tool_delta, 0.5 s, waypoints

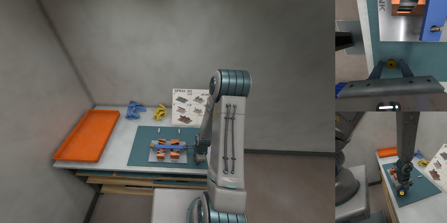R 187 771 363, 0 100 0, -5 0 100, 48. Base. Camera 1594, 0 69 73, 100 0 0

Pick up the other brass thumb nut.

R500500501500500500467 B500500500
